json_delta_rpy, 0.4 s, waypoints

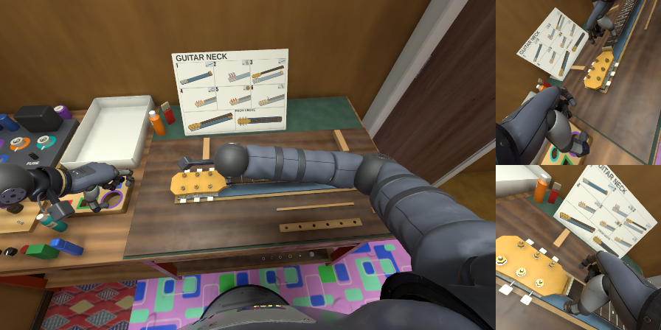R 494 -11 952, 0 0 -100, 100 -8 0, 50, tips 15 4 124, 15 94 125, 6 43 75, -10 40 67, -21 39 60. L 435 283 995, 0 0 -100, -77 64 0, 37, tips 15 -11 112, 15 -82 113, 7 -43 74, -10 -40 66, -22 -39 59. Base. Head -9 54. Camera 122 -11 1493, 58 -9 -81, -16 -99 0

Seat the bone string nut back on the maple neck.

{"right": {"position": {"x": -0.5, "y": -0.3, "z": -14.3}, "grip": 0.36, "thumb": {"thumb_x": -0.1, "thumb_y": 9.7, "thumb_z": 0.0}, "index": {"index_x": 0.0, "index_y": -14.2, "index_z": 0.0}, "middle": {"middle_x": 0.0, "middle_y": 0.0, "middle_z": -1.1}, "ring": {"ring_x": 0.0, "ring_y": 1.0, "ring_z": -1.0}, "little": {"little_x": 0.1, "little_y": 0.0, "little_z": 0.0}}, "left": {"position": {"x": -0.1, "y": 0.0, "z": -0.1}, "thumb": {"thumb_x": -0.1, "thumb_y": 0.1, "thumb_z": 0.0}, "index": {"index_x": -0.1, "index_y": 0.5, "index_z": -0.6}, "middle": {"middle_x": 0.0, "middle_y": -0.1, "middle_z": -0.7}, "ring": {"ring_x": 0.0, "ring_y": 0.0, "ring_z": 0.2}, "little": {"little_x": 0.0, "little_y": -0.6, "little_z": -0.5}}}
